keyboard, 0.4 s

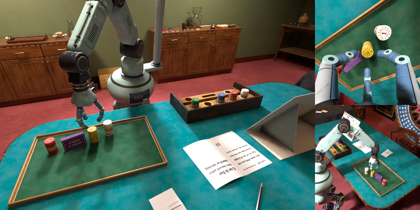R -294 439 616, 0 100 1, 75 1 -66, 54, tips 0 -35 146, 30 18 147, -31 18 146. Base. Camera 558, -1 51 86, 100 2 0

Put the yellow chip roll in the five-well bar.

> a1 f27 s1
